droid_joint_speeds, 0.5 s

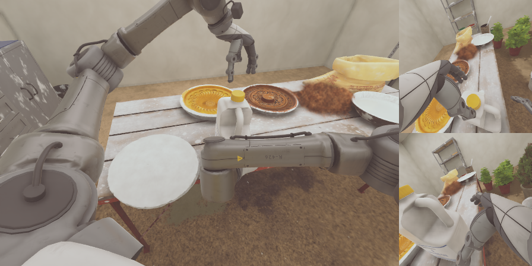R joints 87 10 -85 109 -157 115 4, 545 137 124, 72 49 -50, 56 -83 0, 104, tips 6 -38 115, 25 139 115, 7 139 115, -11 140 111. L joints 72 65 -35 92 -94 81 -151, 641 202 342, -6 -21 -98, -96 29 0, 79, tips 11 -3 134, 25 -99 136, 6 -98 135, -11 -44 71. Torso joints 615. Camera 127 46 560, 63 39 -67, 52 -85 0

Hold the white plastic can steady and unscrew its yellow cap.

[0.21, -0.16, -0.25, -0.48, 0.24, -0.38, 0.19, 0.00, -0.001, 0.007, 0.006, 0.000, -0.009, 0.009, 0.000, -0.008, 0.008, 0.000, -0.010, 0.009, -0.10, 0.00, -0.01, 0.06, -0.04, -0.08, 0.01, 0.33, 0.001, -0.012, 0.000, 0.000, 0.010, 0.000, 0.000, 0.009, -0.001, -0.002, 0.001, 0.000, 0.000]
